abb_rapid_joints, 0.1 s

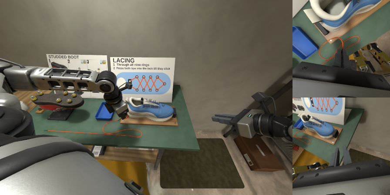R joints 90 58 -109 113 92 -25 -10, 465 -111 173, 35 66 -67, 87 -49 -3, 13. L joints 62 80 -80 134 74 -76 32, 306 277 121, 6 -7 -100, -39 -92 4, 4. Torso joints 455. Base. Head 28 45. Camera 112 39 531, 62 34 -70, 48 -88 0
T_ROB_R: MoveAbsJ [90.0,57.9,-108.9,113.1,92.0,-25.1,-10.3], vmax, fine, tool0;
T_ROB_R: g_MoveTo 12.9;
T_ROB_L: MoveAbsJ [62.0,80.1,-79.5,134.0,74.2,-75.9,31.9], vmax, fine, tool0;
T_ROB_L: g_MoveTo 3.7;
Set_torso [454.9];
Set_base [0.0,0.0,0.0];
Set_head [28.5,44.7];

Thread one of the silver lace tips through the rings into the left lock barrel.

T_ROB_R: MoveAbsJ [89.9,57.9,-108.9,113.0,92.2,-25.0,-10.5], vmax, fine, tool0;
T_ROB_L: MoveAbsJ [64.9,66.9,-81.3,130.2,71.7,-78.4,47.3], vmax, fine, tool0;
T_ROB_L: g_MoveTo 0.0;
